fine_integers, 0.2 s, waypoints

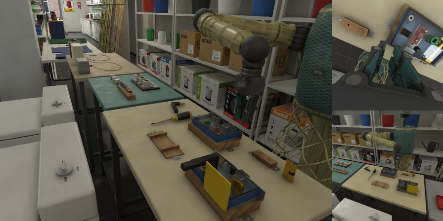R 659 71 119, 0 1 -100, 20 -98 -1, 20. Camera 1215 625 452, -38 -83 -40, -91 41 2
65948,7108,11897,-31195,-3181,17,1959

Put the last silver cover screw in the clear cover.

65348,10641,10778,-29973,-9215,37,1961
